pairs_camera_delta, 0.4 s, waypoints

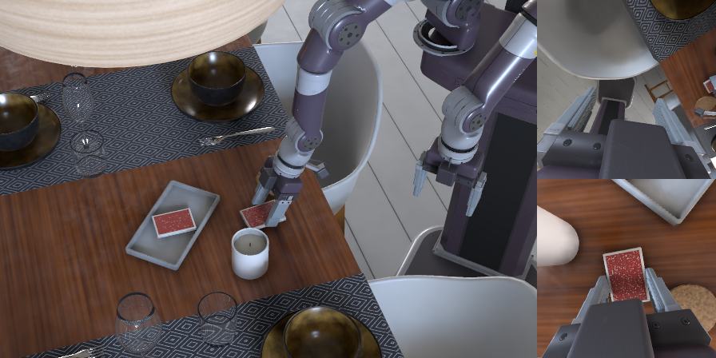R -6 70 1999, -36 75 56, -41 -67 62, 61. L 333 34 1691, -2 68 73, -89 -35 30, 94. Camera 1530, 2 -69 -73

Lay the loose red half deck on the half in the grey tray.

R: position x=-45 y=-28 z=-37 rotation rx=-0.8 ry=+1.8 rz=+1.3 grip=-6 | L: position x=+1 y=+0 z=+0 rotation rx=+0.0 ry=-0.1 rz=+0.1
